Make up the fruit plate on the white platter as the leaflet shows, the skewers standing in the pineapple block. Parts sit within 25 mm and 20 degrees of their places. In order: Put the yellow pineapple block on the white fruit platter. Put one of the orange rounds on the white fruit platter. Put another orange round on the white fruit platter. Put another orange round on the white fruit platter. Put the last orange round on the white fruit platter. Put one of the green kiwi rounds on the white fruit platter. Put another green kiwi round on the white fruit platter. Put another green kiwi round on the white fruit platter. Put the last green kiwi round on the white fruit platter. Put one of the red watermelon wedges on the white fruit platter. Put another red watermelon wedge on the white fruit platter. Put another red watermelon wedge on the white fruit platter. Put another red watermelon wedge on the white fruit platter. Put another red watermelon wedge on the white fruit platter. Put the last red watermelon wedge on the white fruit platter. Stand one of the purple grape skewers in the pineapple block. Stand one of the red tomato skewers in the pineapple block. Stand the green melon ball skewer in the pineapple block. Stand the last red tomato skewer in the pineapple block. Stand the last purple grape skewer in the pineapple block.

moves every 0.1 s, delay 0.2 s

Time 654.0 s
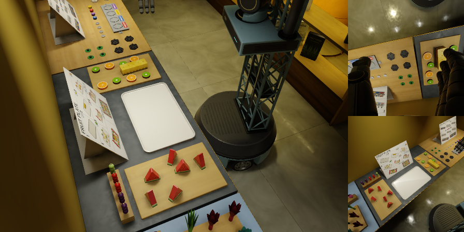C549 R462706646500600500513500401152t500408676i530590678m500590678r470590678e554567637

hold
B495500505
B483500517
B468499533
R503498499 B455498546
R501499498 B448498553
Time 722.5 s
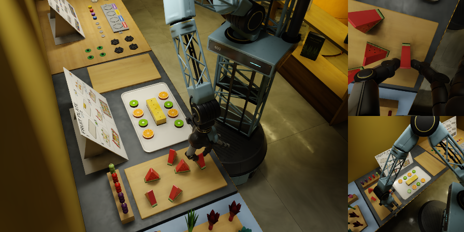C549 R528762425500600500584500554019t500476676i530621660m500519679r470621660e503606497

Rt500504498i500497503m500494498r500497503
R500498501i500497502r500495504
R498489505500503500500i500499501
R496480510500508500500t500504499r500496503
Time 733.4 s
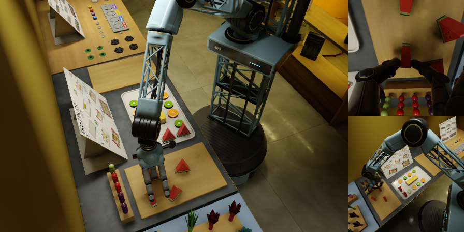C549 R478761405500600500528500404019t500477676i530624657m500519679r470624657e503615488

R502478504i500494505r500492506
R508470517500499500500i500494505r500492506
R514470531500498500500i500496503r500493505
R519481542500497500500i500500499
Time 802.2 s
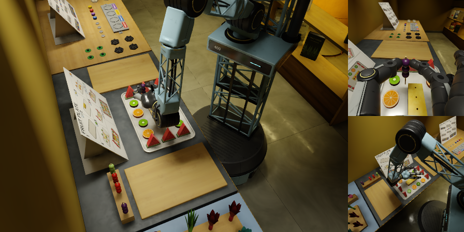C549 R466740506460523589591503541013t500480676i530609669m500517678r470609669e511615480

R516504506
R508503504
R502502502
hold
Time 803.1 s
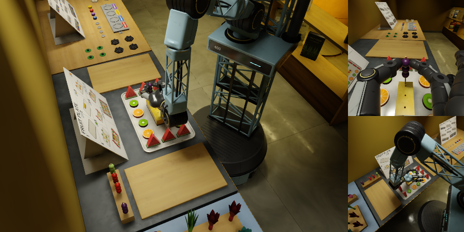C549 R474742509460523589591504541013t500480676i530609668m500517678r470609668e513616478

R500505500
R500505500
R500505500
R500505500
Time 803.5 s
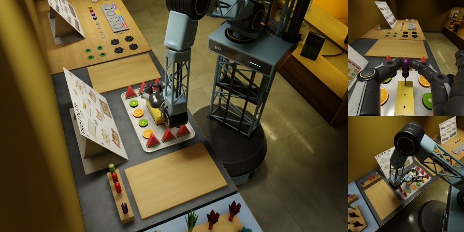C549 R474744510460523589591504541013t500480676i530609668m500517678r470609668e512617477

R500504500
R500504500
hold
hold
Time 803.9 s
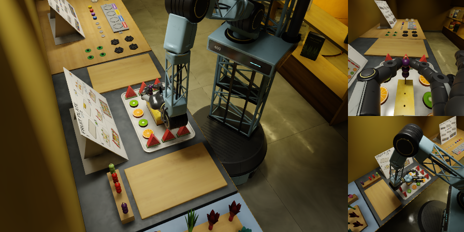C549 R474746510460522589591504541013t500480676i530609668m500517678r470609668e512619477

hold
R500504500
R500508500
R500510500
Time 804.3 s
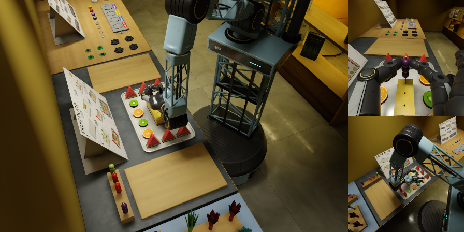C549 R474747510460523589591504541013t500480676i530609668m500517678r470609668e512619476

R500510500
R501509501
R500507500
R500503500
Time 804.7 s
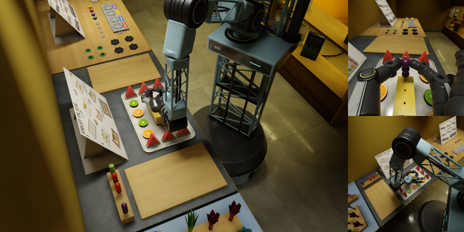C549 R474751510460522589591504541013t500480676i530609668m500517678r470609668e511623475

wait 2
R500500500
Ri500501500m500496499r500501500
R500502500t500501500m500499500
Rt500499500i500499500m500501500r500499500
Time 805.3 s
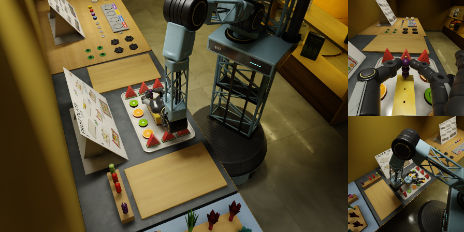C549 R474752510460523589591504541013t500480676i530609668m500517678r470609668e510624474

R500501500i500499500r500499500
Rt500499500m500501500
R502496495t500499500
R505491489t500496500m500503500
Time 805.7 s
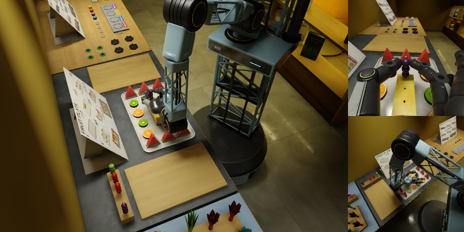C549 R474753510460523589591504541016t500479676i530609669m500518679r470609668e510625474

R509483481t500493500i500505497m500507500r500505497e509489500
R512478476499500500500t500493500i500509494m500508500r500509494e511483503
R510475478494500497500i500510493r500512492
R507474484487501494500i500510492r500510493
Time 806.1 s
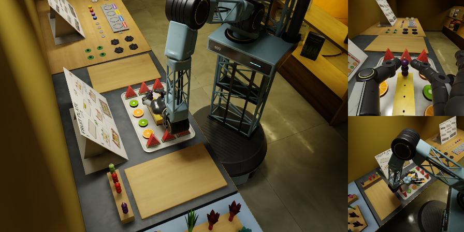C549 R476749505460523589591504541021t500476676i530610668m500521679r470610668e513622474

R505475487484502493500i500507494r500506495
R505479486484503492500i500505496r500503497
R505483482483503492500i500503498
R504486479483504493500r500505496
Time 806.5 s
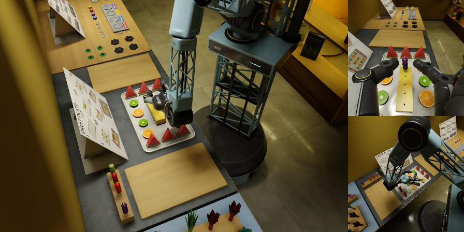C549 R480738497462539584592504539032t500471676i530622659m500527679r470622659e517605483

R505488478483505493500
R505491476483506493500r500504496
R505493475483506493500r500501499
R505495475482507493500
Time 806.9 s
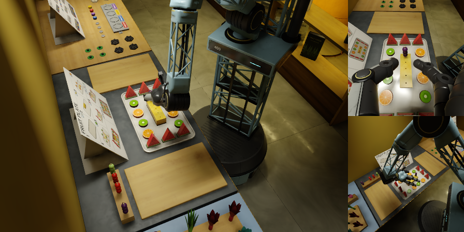C549 R483733488472562573594503534032t500471676i530625657m500527679r470624658e519592497

R505497475482508494500
R504498476482509495500
R504498477482510495500
R505499477481510496500
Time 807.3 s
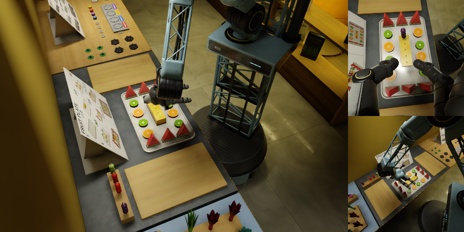C549 R485731476485581557597502523032t500471676i530625657m500527679r470625657e519585507

R505500477481511497500
R504500477482511497500
R497501478488513498500
R489502480494515499500
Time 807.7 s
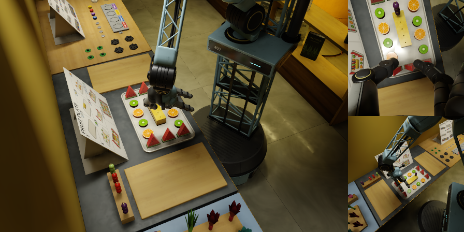C549 R488730465496594534600501508032t500471676i530625657m500527679r470625657e519581515

R484504478497520500500
R481504476497525500500
R481504475497527500500
R482505477497528501500
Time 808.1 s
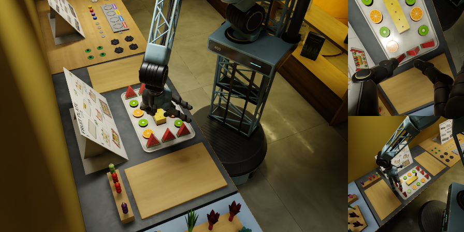C549 R484731456503597523599500484032t500471676i530625657m500527679r470625657e515583515

R483504478498528502500
R484503479498528502500
R485503479497528502500
R485503480497528502500
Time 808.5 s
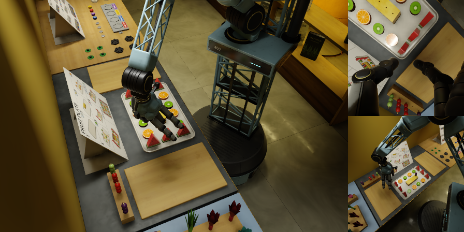C549 R476733445511598517583500445032t500471676i530625657m500527679r470625657e511589510

R486502481498528502500
R486503481499528502500
R486503481499528503500
R487502481498528503500
